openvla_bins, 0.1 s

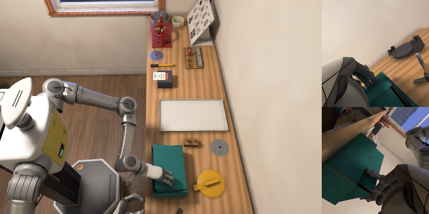R -92 492 1104, 100 -7 -4, -4 -88 48, 29, tips 15 28 134, 24 73 135, 7 73 135, -12 75 132. L 3 397 1176, 30 59 75, -94 6 33, 85, tips 10 0 134, 25 -101 135, 7 -101 135, -12 -97 131. Base. Camera 2194, 0 -55 -83

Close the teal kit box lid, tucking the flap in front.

128 128 128 128 128 128 71 128 128 128 128 128 128 128 128 128 128 128 128 128 128 128 128 128 128 171 128 126 127 128 129 128 128 129 128 128 128 128 128 128 128
